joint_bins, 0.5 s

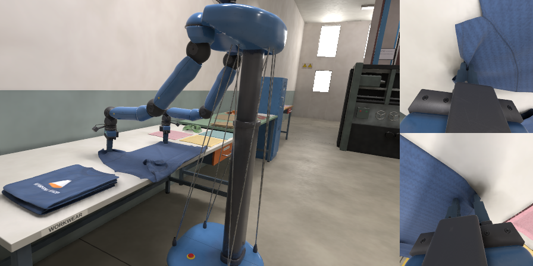R joints -1 19 72 0 -90 -45, 548 -209 814, 0 0 -100, 72 -70 0, 32. L joints 3 33 53 0 -81 -123, 633 241 832, 7 0 -100, -86 51 -6, 4. Torso joints 740. Base. Camera -498 1256 1266, 45 -87 -20, -88 -47 7

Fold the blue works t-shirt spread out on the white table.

126 125 132 129 127 130 60 128 128 128 128 128 128 16 128 128 128 128
